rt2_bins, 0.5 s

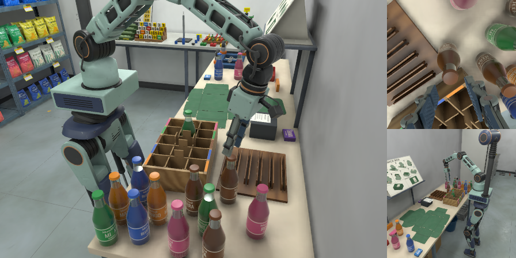R 560 -206 218, -20 7 -98, -34 -94 0, 45. Base. Camera 617 -853 655, -22 83 -52, 97 26 0

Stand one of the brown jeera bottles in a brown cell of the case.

0 128 128 97 128 128 128 171 128 128 128
